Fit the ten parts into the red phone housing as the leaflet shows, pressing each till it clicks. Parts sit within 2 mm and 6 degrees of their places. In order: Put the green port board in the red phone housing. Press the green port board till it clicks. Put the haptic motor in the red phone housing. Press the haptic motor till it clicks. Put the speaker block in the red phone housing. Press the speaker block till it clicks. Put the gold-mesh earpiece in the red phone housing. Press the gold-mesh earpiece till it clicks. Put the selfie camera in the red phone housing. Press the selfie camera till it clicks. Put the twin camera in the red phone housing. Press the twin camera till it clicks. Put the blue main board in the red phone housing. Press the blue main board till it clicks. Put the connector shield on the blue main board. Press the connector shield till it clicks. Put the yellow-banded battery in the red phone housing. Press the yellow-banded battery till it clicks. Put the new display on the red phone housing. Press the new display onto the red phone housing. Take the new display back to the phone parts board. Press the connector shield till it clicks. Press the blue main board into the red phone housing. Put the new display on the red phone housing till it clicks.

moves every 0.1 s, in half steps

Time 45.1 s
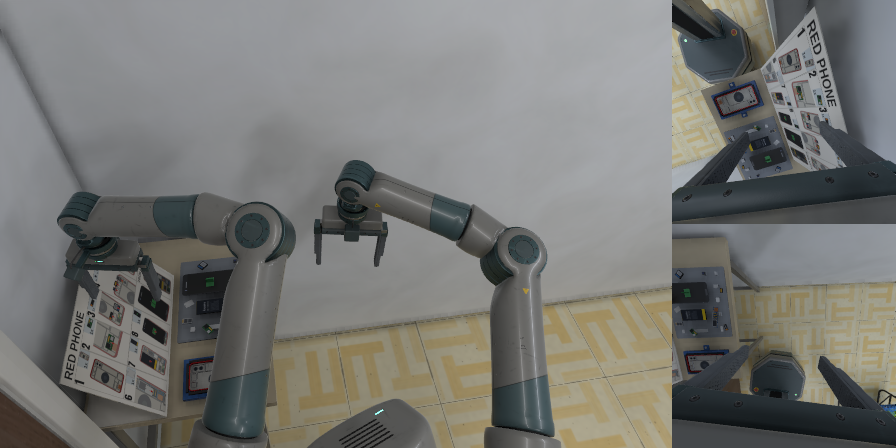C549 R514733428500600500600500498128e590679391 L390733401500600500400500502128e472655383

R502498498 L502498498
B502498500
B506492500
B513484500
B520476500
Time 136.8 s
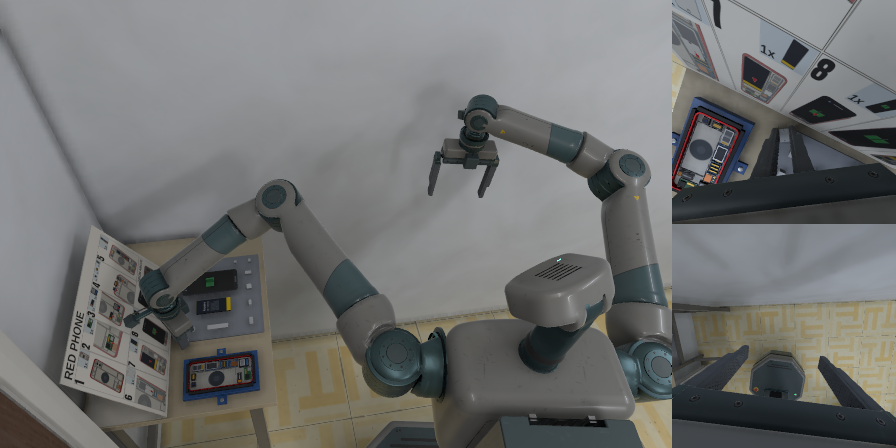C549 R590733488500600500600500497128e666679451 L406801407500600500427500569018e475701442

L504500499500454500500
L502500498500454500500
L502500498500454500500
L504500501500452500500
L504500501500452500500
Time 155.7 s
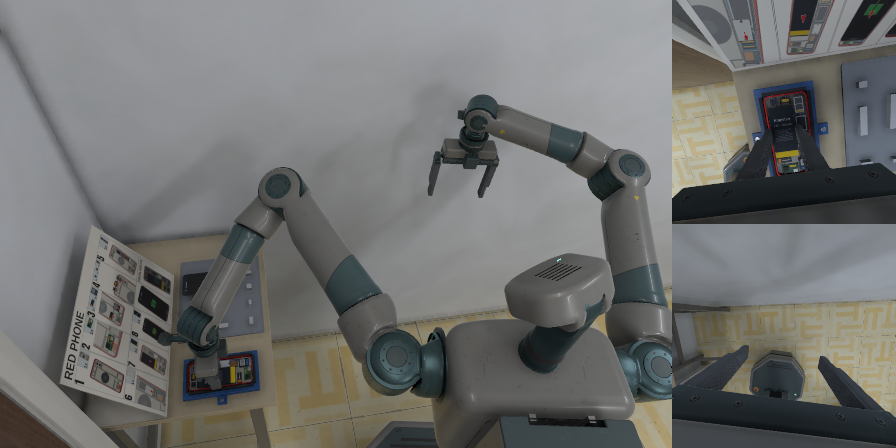C549 R590733488500600500600500497128e666679451 L433797381500600500485500599042e478691442

hold
L500498498500500500510
L500498498500500500505
hold
hold
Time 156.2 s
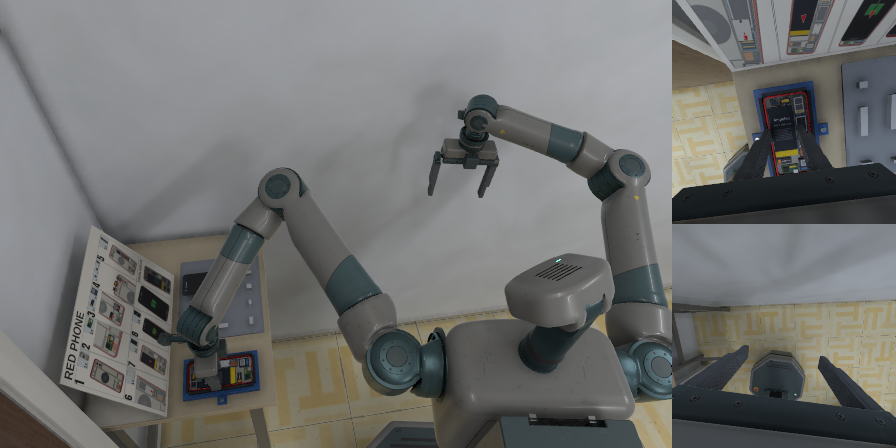C549 R590733488500600500600500497128e666679451 L433797381500600500485500599047e478691442

hold
L502494498
hold
L503492496
hold
hold
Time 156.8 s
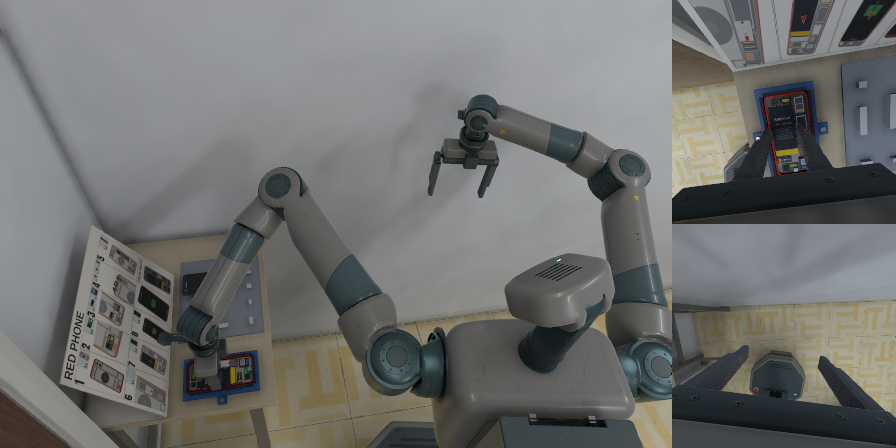C549 R590733488500600500600500497128e666679451 L433796381500600500485500599047e478691442

hold
L500498498500500500460
L500498498500500500460
L500498498500500500464
hold
L502500498
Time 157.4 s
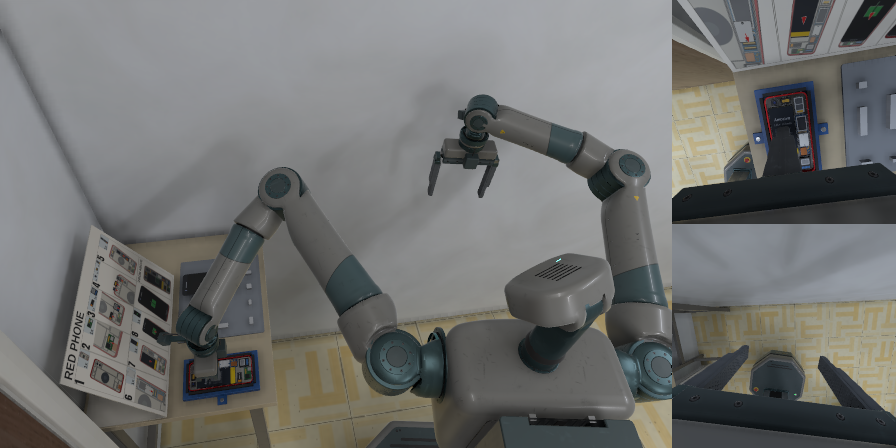C549 R590733488500600500600500497128e666679451 L433797381500600500485500599000e478691442

L502506498
L502512498
L502518498
L502520498
L500526498
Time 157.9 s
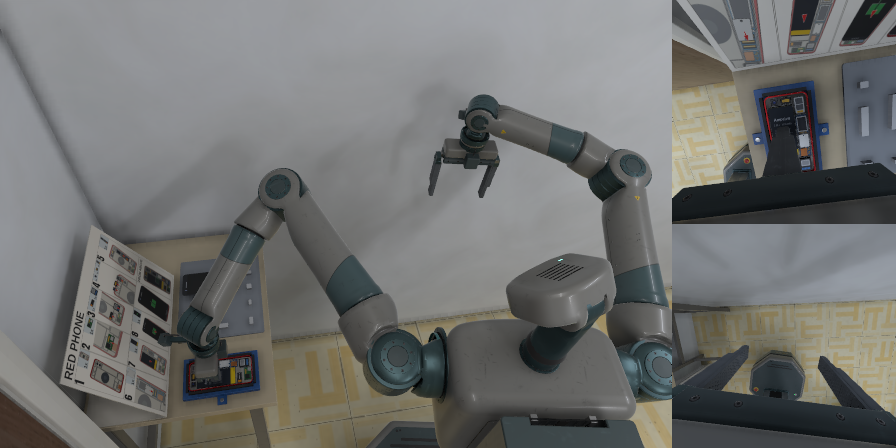C549 R591733487500600500600500497128e666679451 L433798381500600500484500599000e477692442

L500528498
hold
hold
hold
L500512498
L500498498
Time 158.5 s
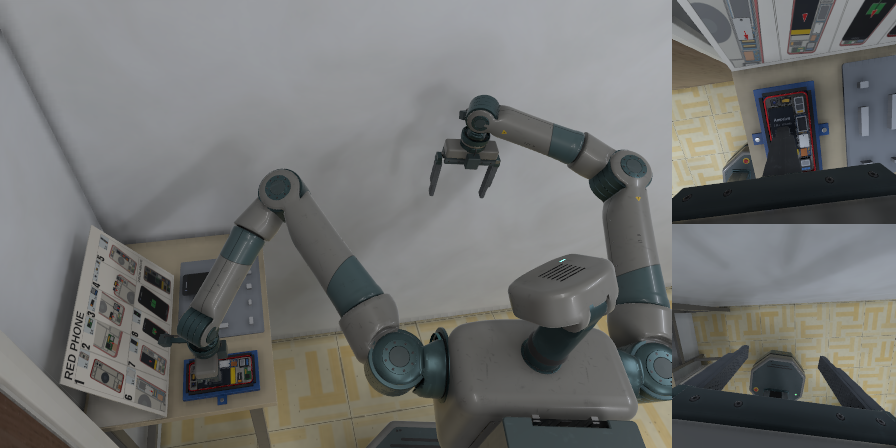C549 R591733487500600500600500497128e666680451 L433798381500600500484500599000e477692442

L500488498
L500480502500500500516
L500468514
L498464534
L489470565
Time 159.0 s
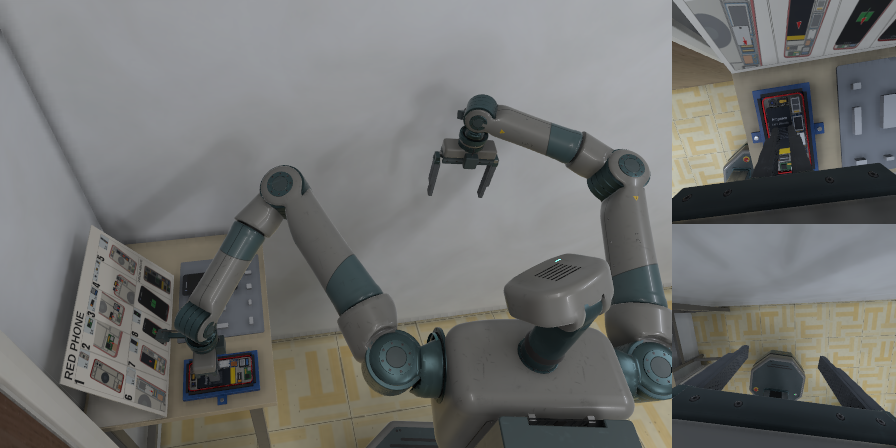C549 R590733487500600500600500497128e666679451 L433794383500600500484500599016e480689443

L481480594
L475490619
L472496637
L471498645
L470496649
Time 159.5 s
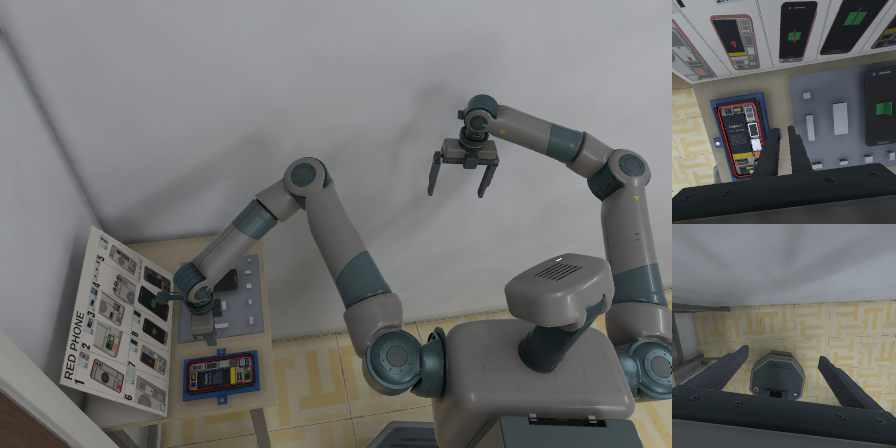C549 R590733488500600500600500497128e666679451 L427792408500600500484500599016e492690449

L470496649
L470498649e532520516
L470498647
L471498643502498502500
L476500624
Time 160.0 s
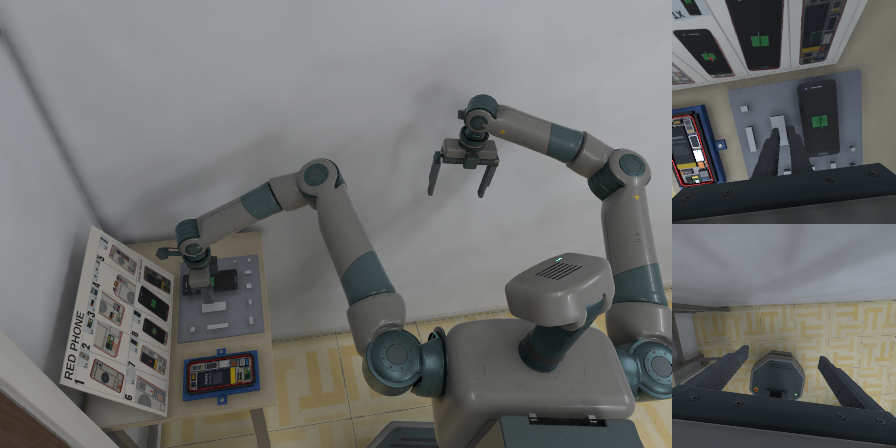C549 R590733488500600500600500497128e666679451 L420792439500600499484501599016e499694452

L482502600
L486502567
L491504539
L495504517
hold
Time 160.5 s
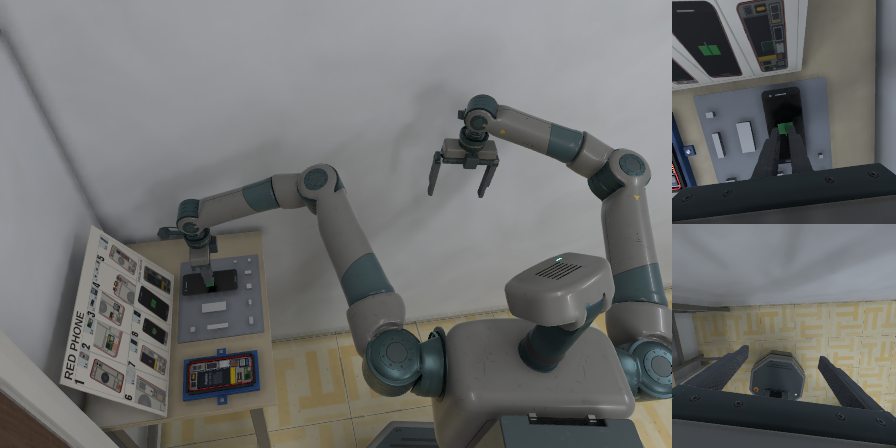C549 R590733488500600500600500497128e666679451 L417793454500600499483501599016e498698453

L502500502
hold
L502498498
hold
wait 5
L502510498
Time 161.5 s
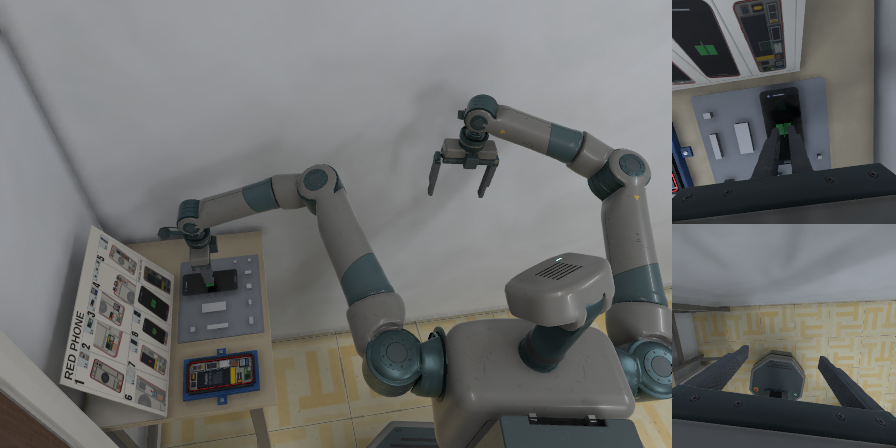C549 R590733488500600500600500497128e666679451 L417793455500600500484500599016e498698453

L502520498
L502526498
L502524498
L502516498
L500508498
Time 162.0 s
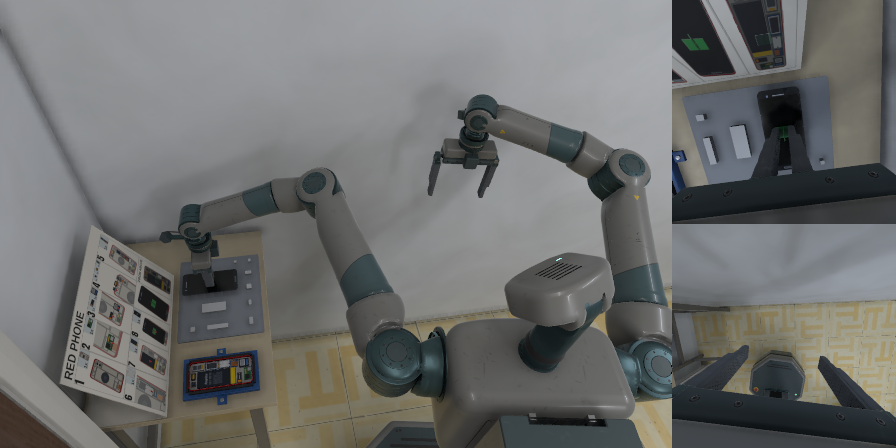C549 R590733488500600500600500497128e666679451 L417798455500600500484500599016e498702453

L500502498
L501500496500500500484
hold
hold
hold
L502498498
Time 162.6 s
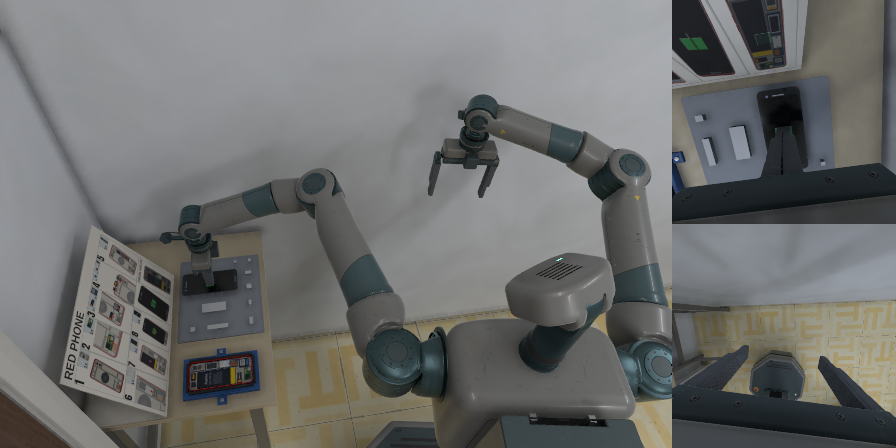C549 R591733488500600500600500497128e666679451 L417799455500600500484500599000e497702453

L502488498
L503478494
L505464481
L511458461
L520464434
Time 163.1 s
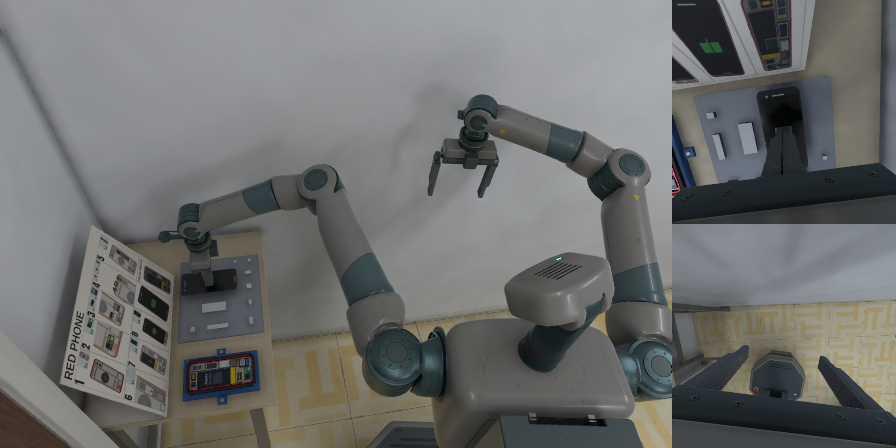C549 R590733488500600500600500497128e666679451 L418794451500600500484500599000e499699453

L526476407
L531488384
L536494366
L537496358500500498500e484470489
L540496353e474472485
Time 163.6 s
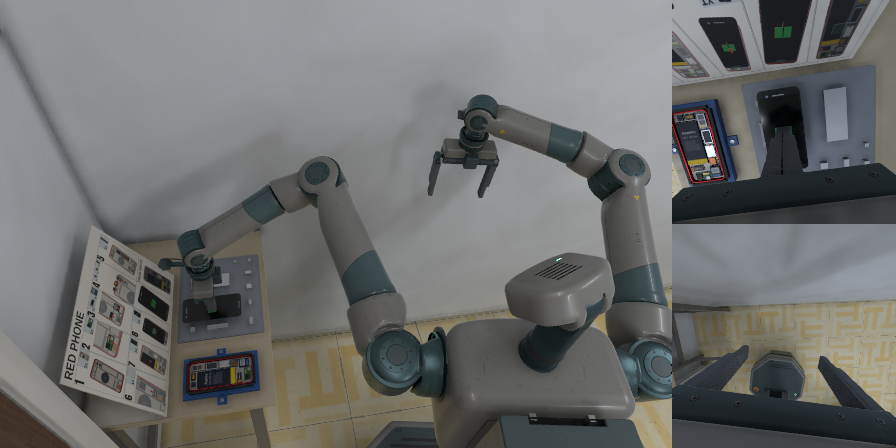C549 R590733488500600500600500497128e666679451 L424792426500600501484499599000e499692452

L540498353e465476482
L540498353
L539498357
L538498363
L534502378
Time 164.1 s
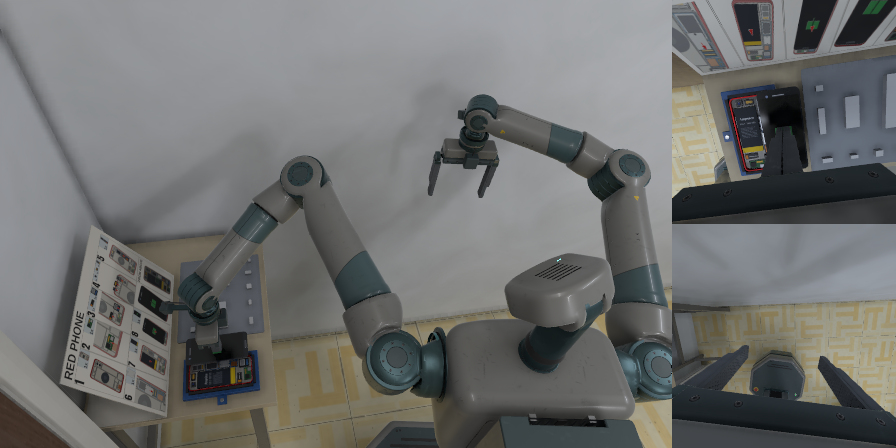C549 R590733488500600500600500497128e666679451 L432792396500600501484499599000e490687447

L528506399
L520510430
L513512458
L508512479
L504508490
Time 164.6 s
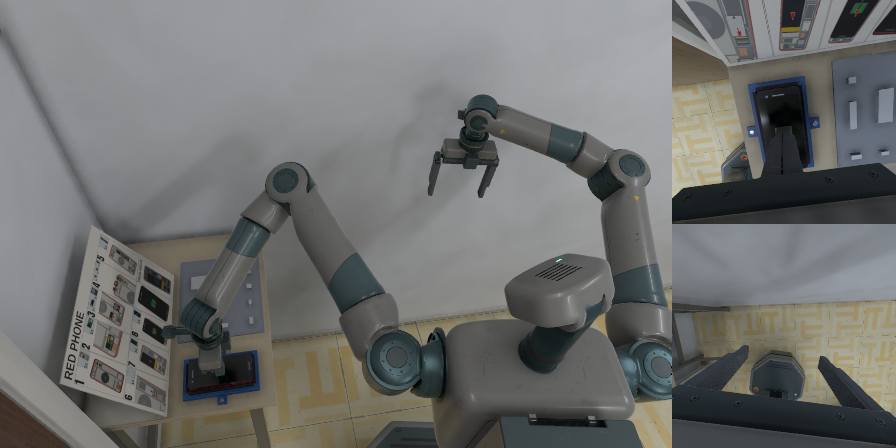C549 R590733488500600500600500497128e666679451 L436794385500600501484500599000e482689444

L501504496
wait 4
L502498498
hold
hold
L502500498
L502504498
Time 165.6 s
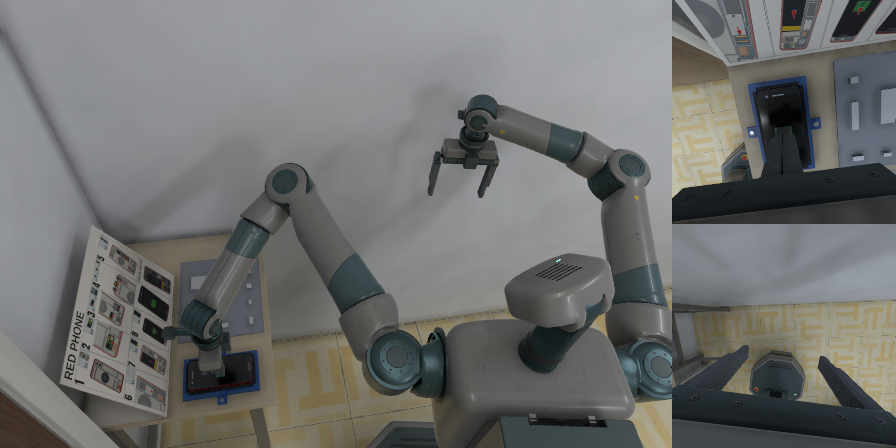C549 R590733488500600500600500497128e666679451 L435795385500600500484500599000e481690444

L502504498
L502504498
L502502498
L502502498
L502502498
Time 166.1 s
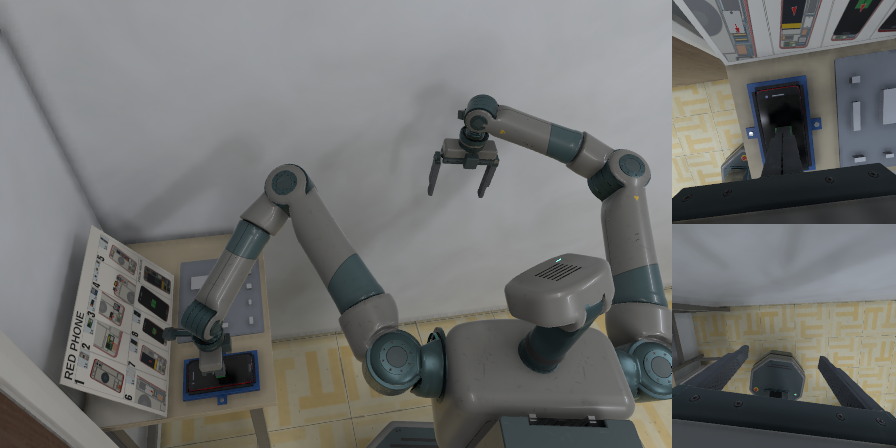C549 R590733488500600500600500497128e666679451 L436796385500600500484500599000e481690444

L502506498
L502512498
L502520498500502500500
L502526498
L502532498
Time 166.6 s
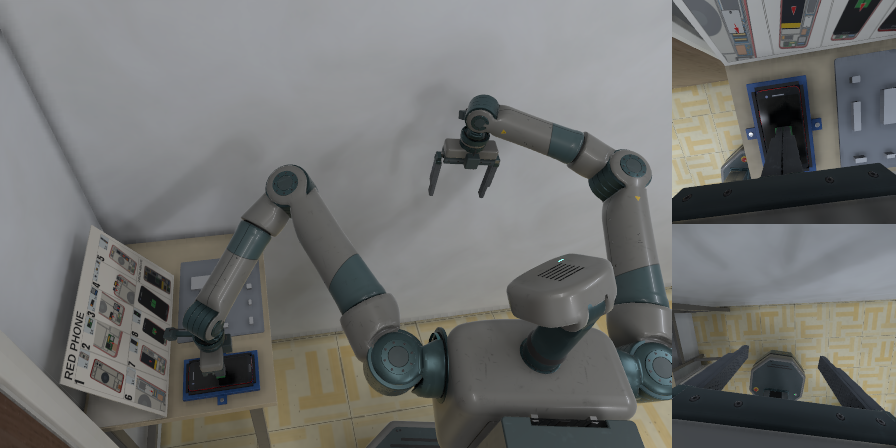C549 R591733487500600500600500497128e666679451 L436797385499600500484500599000e481691444

hold
hold
hold
L502516498
L502502498
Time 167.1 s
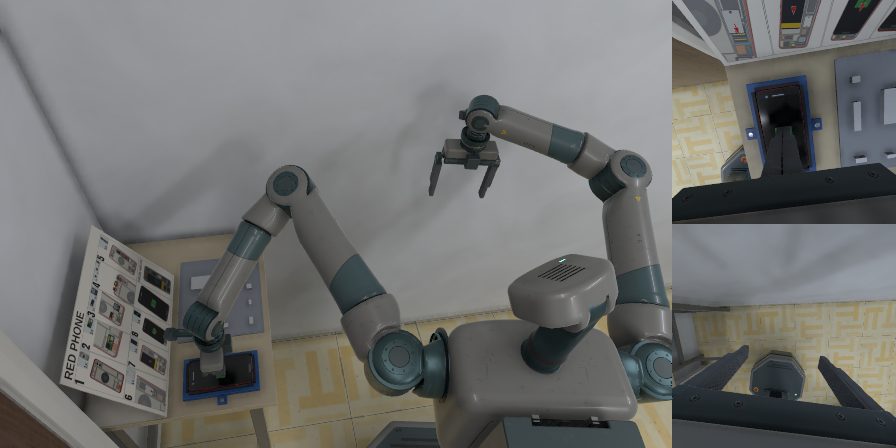C549 R591733487500600500600500497128e666680451 L436797385499600500484500599000e481691444

L502498498
L502498498500500498516
hold
hold
L503498496500500500500
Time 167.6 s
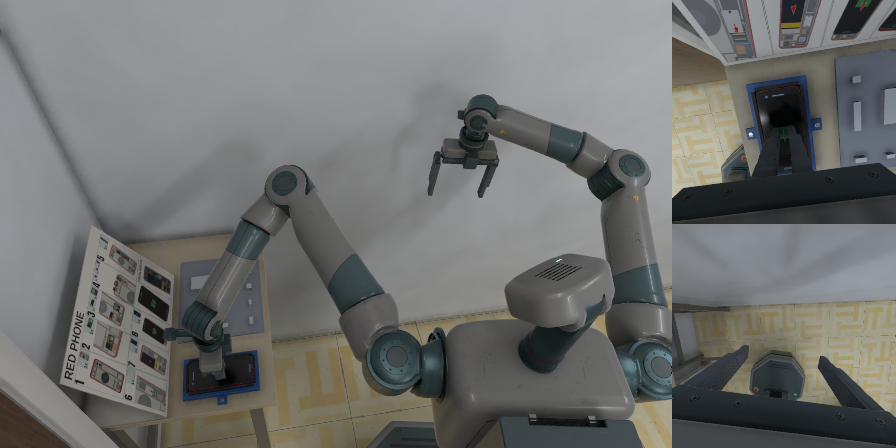C549 R590733488500600500600500497128e666679451 L436797385500600500484500599016e481691444

L503496496
L502486498
L502470498500500500540
L504446499500500500540e518462501
L510426500500500500540
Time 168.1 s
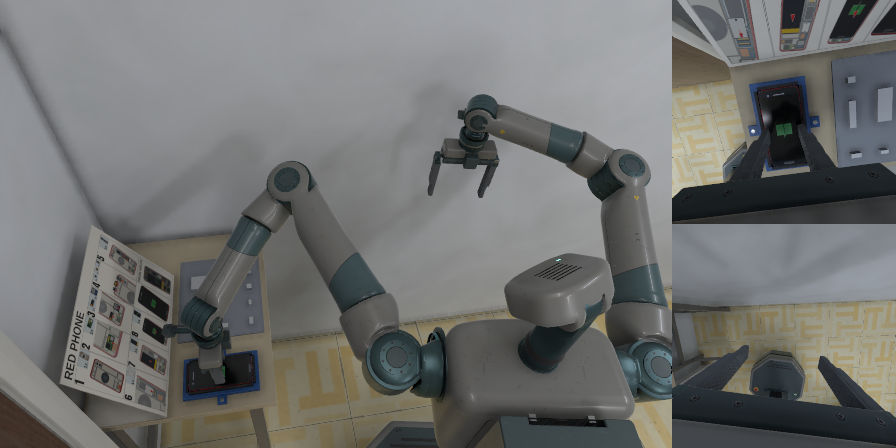C549 R590733488500600500600500497128e666679451 L436791385500600500484500599061e483688444

L516410501500500500540
L524406500500500500539
L532410502
L538422503
L536440504
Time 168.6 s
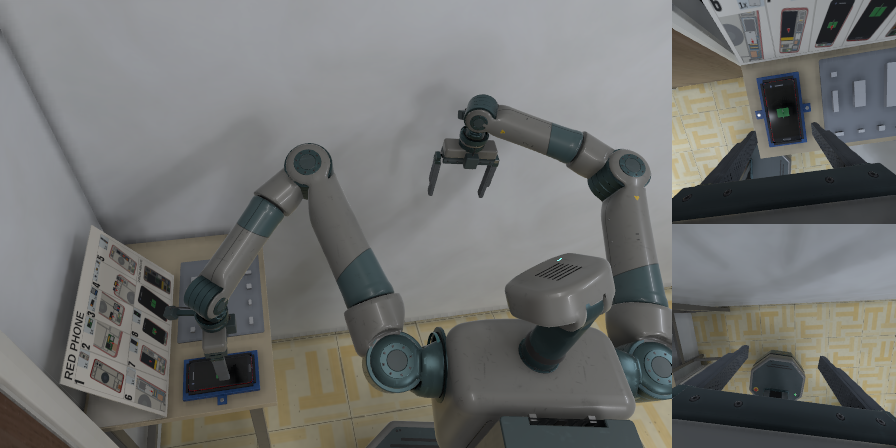C549 R590733488500600500600500497128e666679451 L441773385500600500484500599100e491676445

L530458503
L520476501
hold
hold
hold
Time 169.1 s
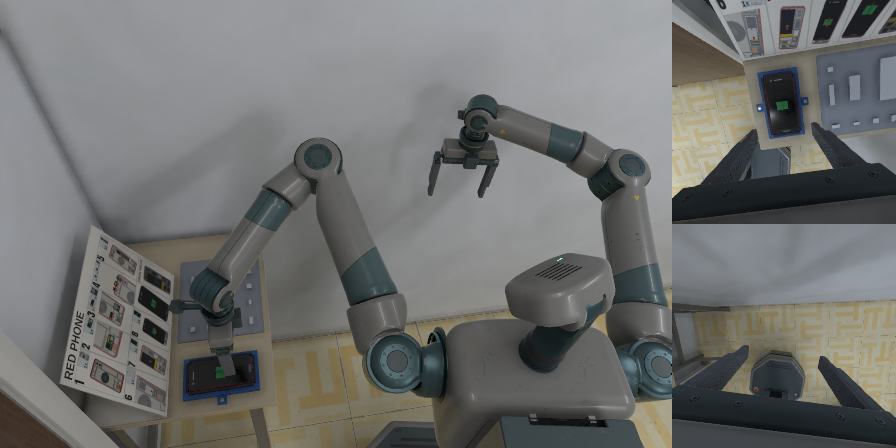C549 R590733488500600500600500497128e666679451 L444770386500600500484500599100e496673446

L496510497500500500460
L490526496500500500460
L479556494500500500460
L469580493500500500460
L463594491502500500477
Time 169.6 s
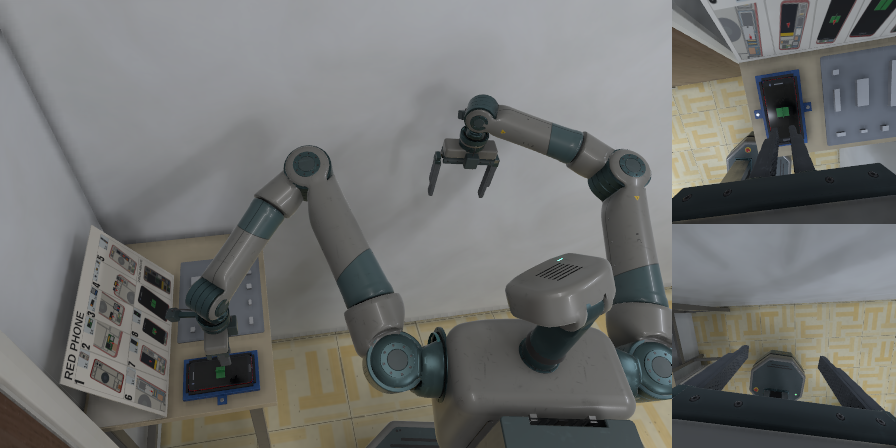C549 R590733488500600500600500497128e666679451 L440780385500600500484501599016e491678445

L465590492e448556493
L475568494
L485542495
L492526497
L498522498
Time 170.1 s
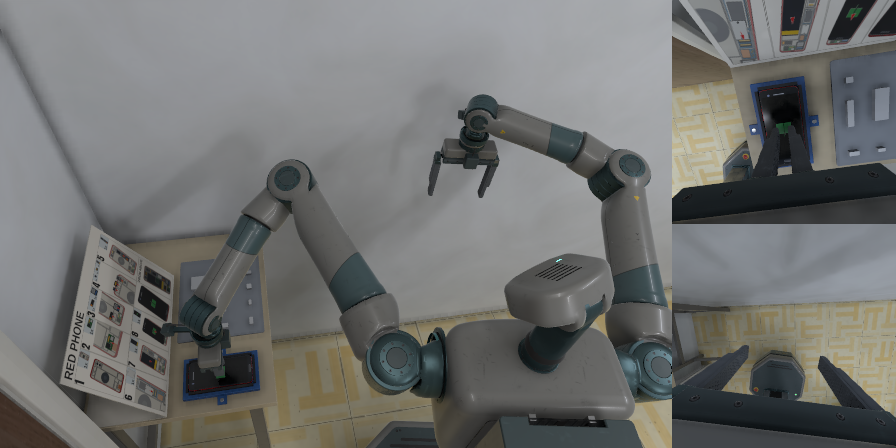C549 R591733488500600500600500497128e666679451 L436792385500600500484500599016e483687444

L500522498
L502522498
L500518498
L500514498
L502508498
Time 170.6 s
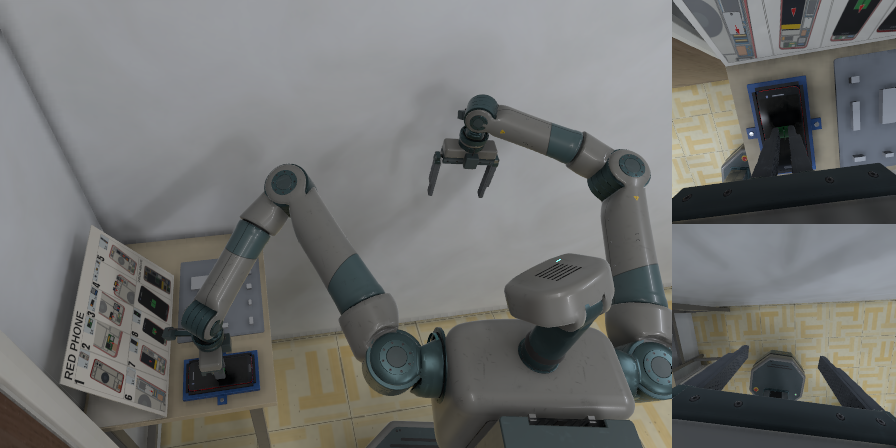C549 R590733488500600500600500497128e666679451 L436796385500600500484500599016e481690444

L502504498
hold
hold
L500498498500500500484
hold
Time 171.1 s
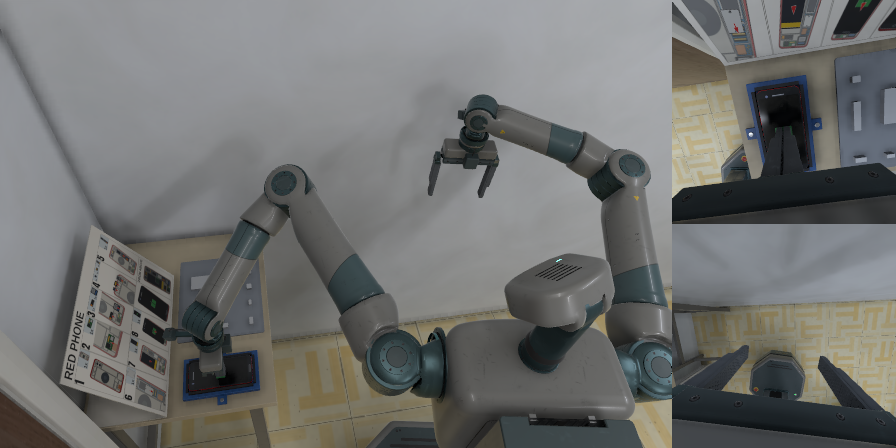C549 R590733488500600500600500497128e666679451 L436797385500600500484500599001e481691444

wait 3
L502496498
hold
L502494498
L502492498
hold
hold
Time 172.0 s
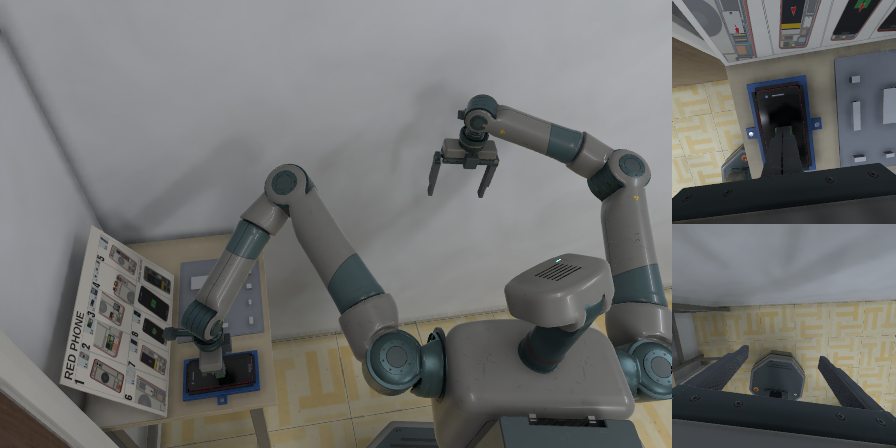C549 R590733488500600500600500497128e666679451 L436796385500600500484500599000e481690444

hold
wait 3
R497502493500502502460 L500498498
R490506490497508506460 L500500498
R475514481492514511469 L502502498
R462522475489522516500
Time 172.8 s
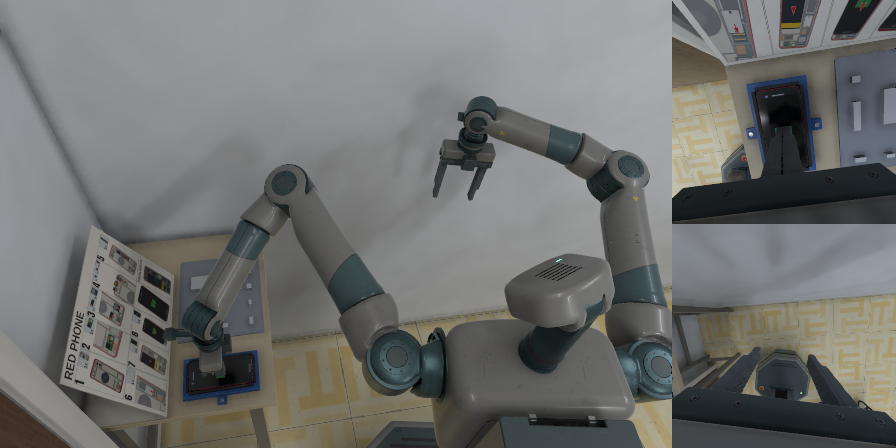C549 R588735486496600498600503492086e666681451 L436797385500600500484500599000e481690444

R447528466486528520500 L502500498
R440532461486534524500 L500498498500500500516
R434536458483536526500
R434536458483536527500
R432536460481536527500
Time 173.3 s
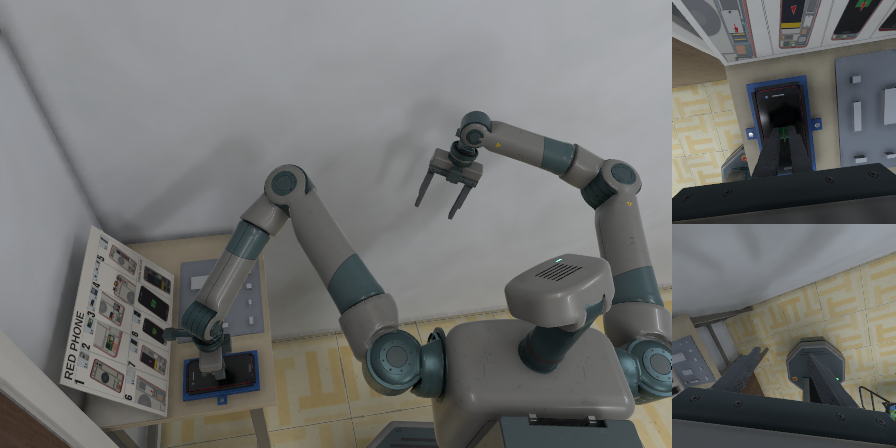C549 R574742478478597490593517467086e667689453 L435797385500600500484500599016e481691444

R432534462481536529500 L502498498
R432534460481538529500
R432534460483538527500
R434534462483538527500
R434534462483536527500e514554502
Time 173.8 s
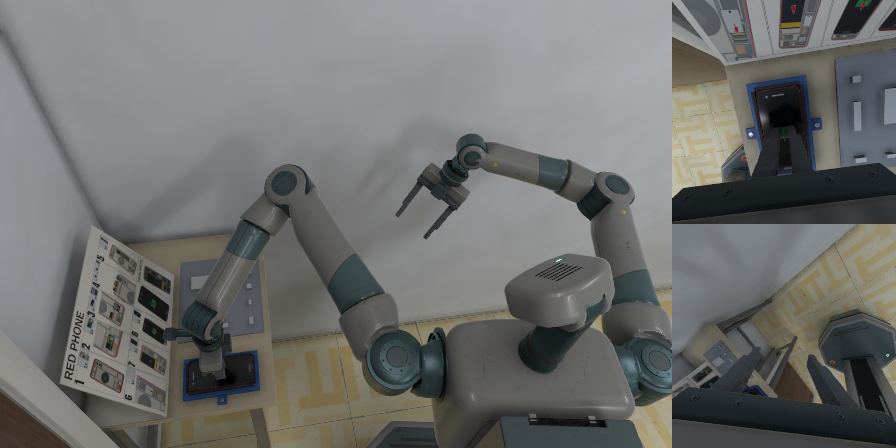C549 R560750471456589487575528441086e669700454 L436797385500600500484500599016e481691444

R433534464483536529500e512556502 L502492498
R433534464483536527500e508556501 L502488498
R433534464481536527500e504558501 L500480498
R433532464481536527500 L500474498
R433532464483538529500 L502472498
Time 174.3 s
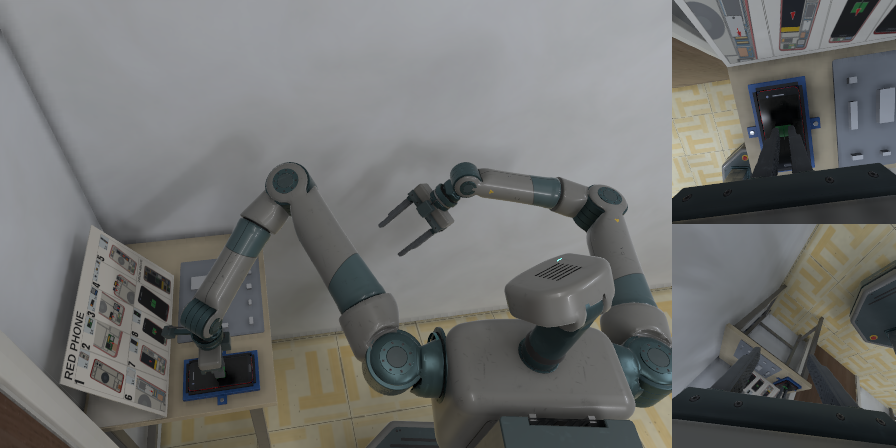C549 R545758464437577490551531420086e671711455 L435794385500600500484500599016e482689444

R435532466483538527500 L503472496
R435532464483538527500 L503478496
R435530466483536527500 L502486498
R435532466483536527500
R435532466483536529500
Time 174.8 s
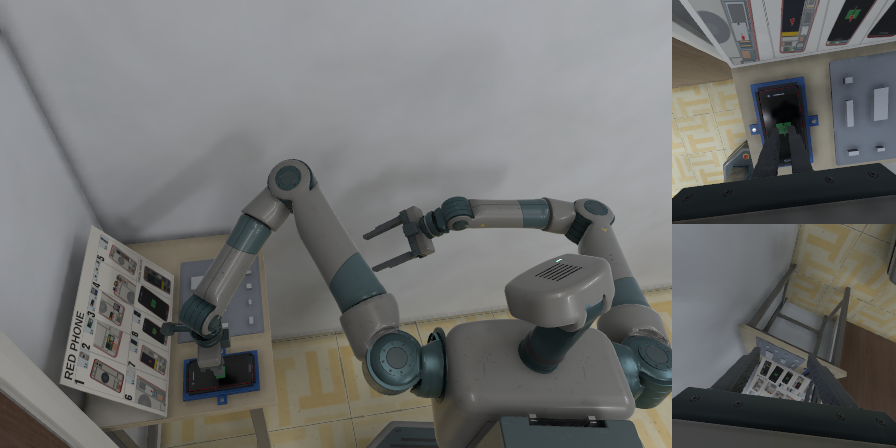C549 R531765457422563501521527406086e669723454 L436791385500600500484500599016e483687444

R437532467483538529500
R437532467483538529500
R436530469483538527500
R438532469483538527500
R438530471483538527500
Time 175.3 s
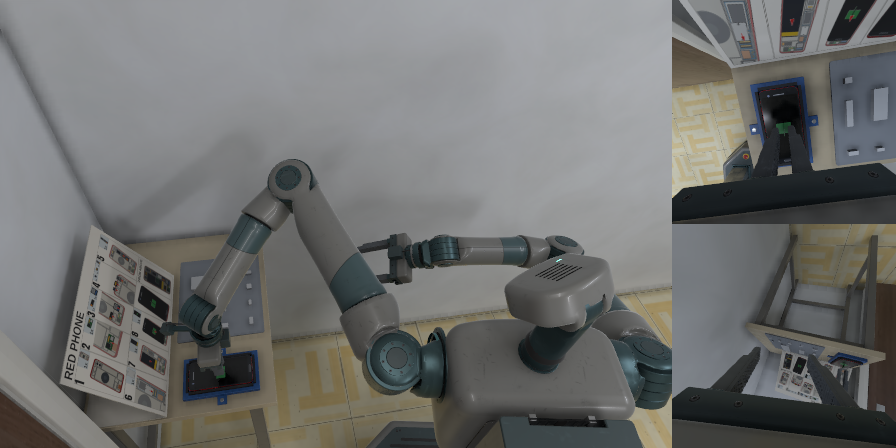C549 R517773451413547516491516402086e660752448 L436791385500600500484500599016e483687444

R440530471483538527500
R446528474483536526500
R453526478486532524500
R467520482491524519500e447606409
R478514486494518511500e455586419
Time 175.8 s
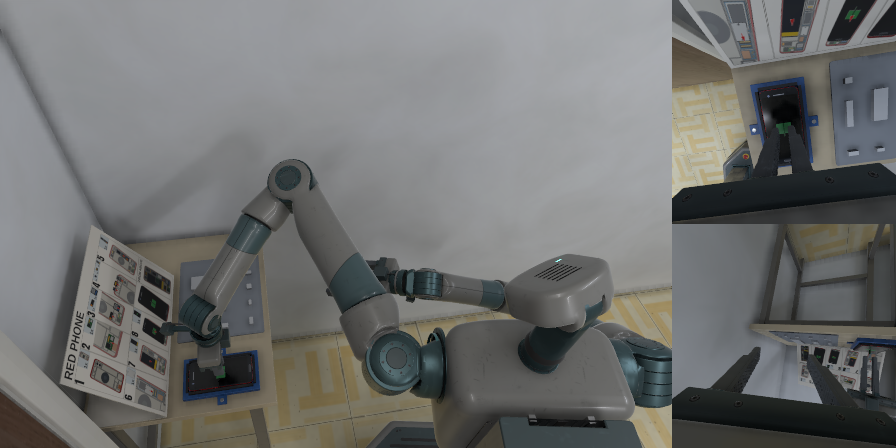C549 R507778446412536531467502405086e647782429 L435791385500600500484500599016e483687444

R489506492497510506500e471554444 L502496498
hold
hold
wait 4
R503496496
hold
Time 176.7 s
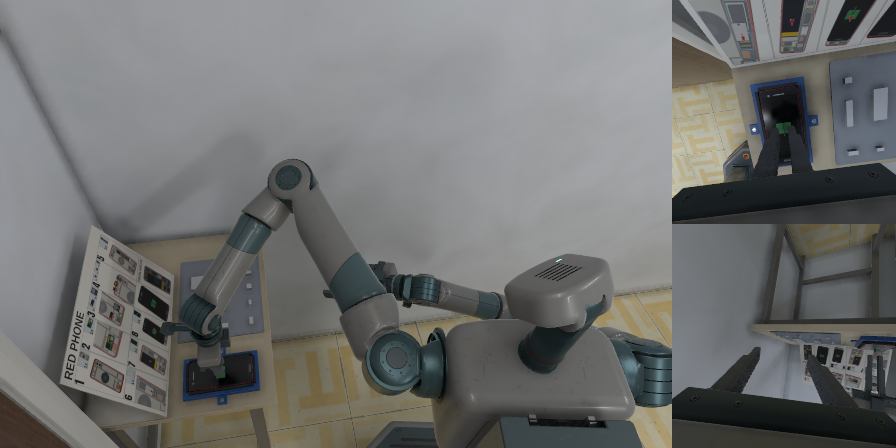C549 R506779445412535533465500406086e643788422 L436791385500600500484500599016e483687444

R503496496
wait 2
L502498498
L504498503 B500500501
L505498507500502500500 B500500503
L506498511 B500500505
L508498514500504500500 B500500507
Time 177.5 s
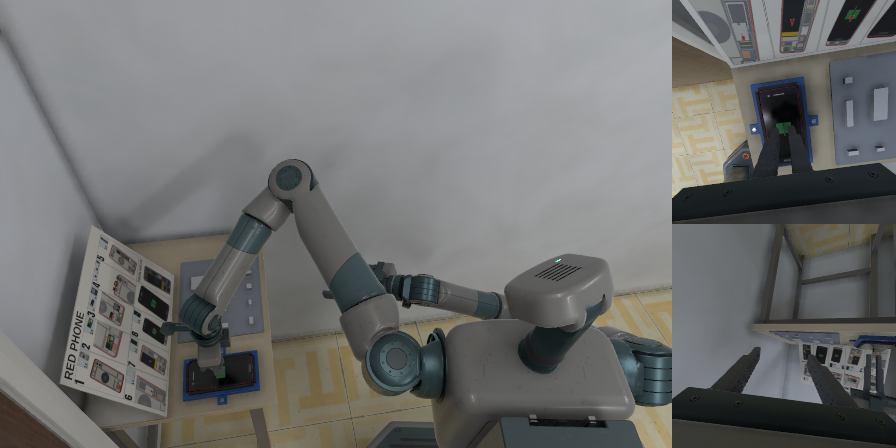C549 R505779444412535533465500406086e642788422 L436791385500600500484500599016e483687444

L509498520 B500500509
L512498524500506500500 B500500510
L513498529500506500500 B501501512
L517498533500508500500 B501501513
L516498537502508500500 B500500515
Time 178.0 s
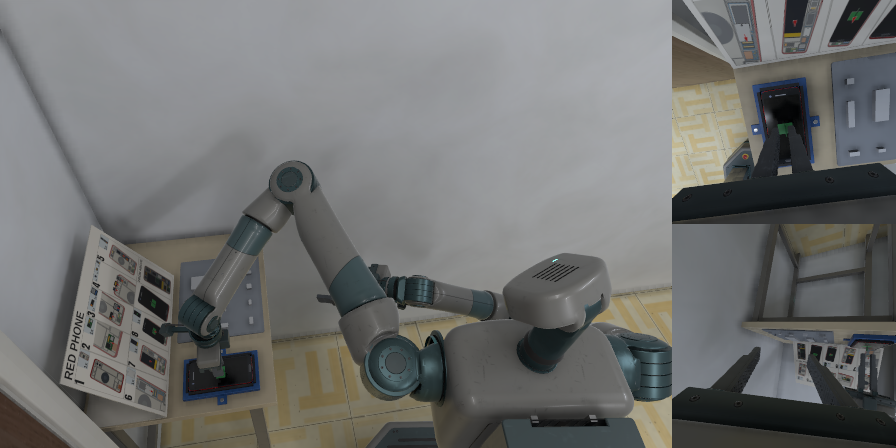C549 R500779441411535529469500405086e638788425 L435791384500600500484500599016e484686443

L517498542502508500500 B500500516
L521496542502508500500 B501501517
L520496548500508500500 B501501518
L521498552500510500500e551496521 B500500520
L523498553500510500500e553494521 B500500521
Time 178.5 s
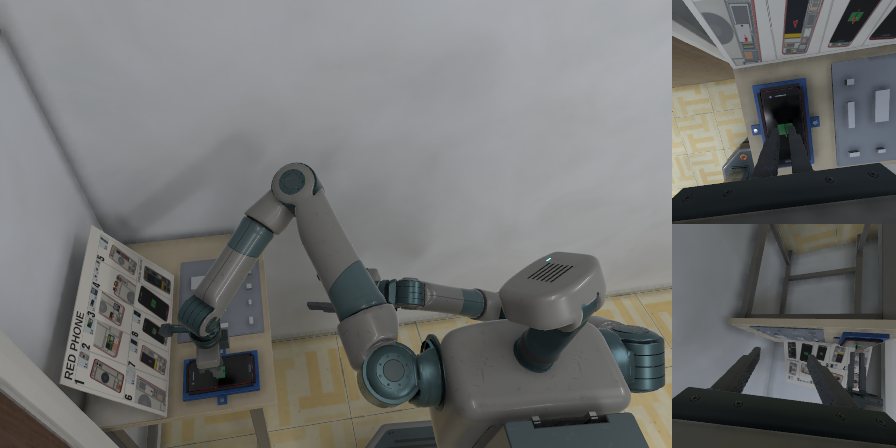C549 R493779435409535523475500403086e632788428 L435791384500600500483500599016e486686440

L525498555500510500500e555494522 B500501522
L525498557500512500500 B501501522
L524498561500512500500 B501501523
L527498564500512500500 B501501524
L527496564502512500500 B500501524
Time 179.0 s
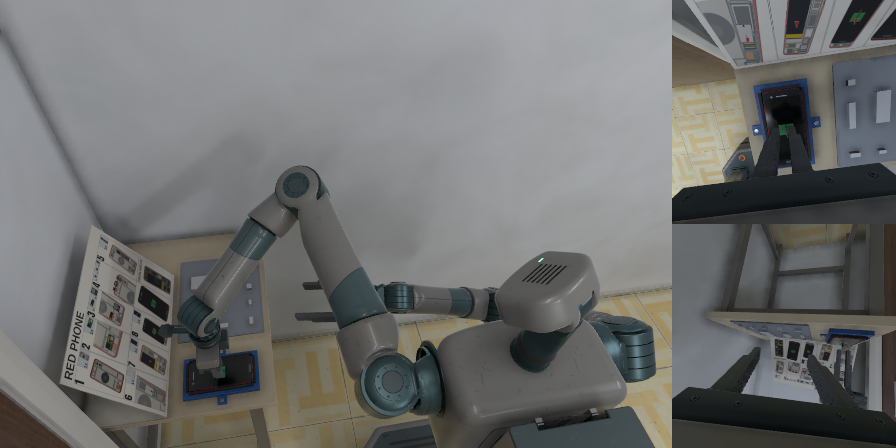C549 R484779427407535515484500401086e623788431 L435791383500600500483500599016e489684436

L527496564502512500500 B500500524
L527498564502514500500 B500500525
L529498566500514500500 B501501525
L529498566500512500500 B501501524
L527498566500512500500 B501501524
